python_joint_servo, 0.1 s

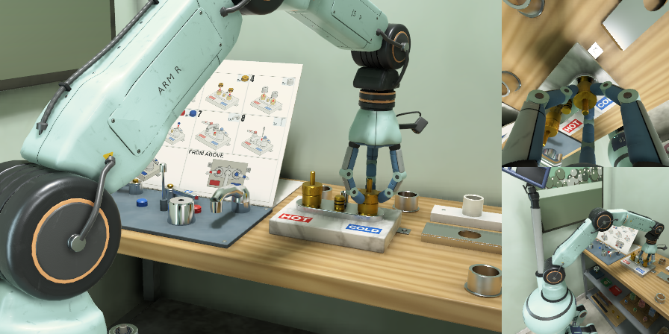R joints 11 32 71 2 67 146, 565 -111 63, -1 0 -100, -92 -39 1, 27, tips 0 -20 146, 18 6 145, -18 18 146. Torso joints 191. Base. Camera -411 -476 387, 82 51 -26, 53 -85 1
arm.servo_j([0.190, 0.563, 1.232, 0.031, 1.170, 2.545])
arm.gripper.move(0.027)
arm.move_thumb(0.000, -0.020, 0.146)
arm.move_index(0.018, 0.006, 0.145)
arm.move_middle(-0.018, 0.018, 0.146)
torso.move(0.191)
base.move(0.000, 0.000, 0.000)

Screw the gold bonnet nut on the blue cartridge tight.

arm.servo_j([0.187, 0.562, 1.231, 0.031, 1.173, 2.644])
arm.gripper.move(0.013)
arm.move_thumb(0.001, 0.003, 0.132)
arm.move_index(-0.016, 0.004, 0.125)
arm.move_middle(0.004, -0.016, 0.124)
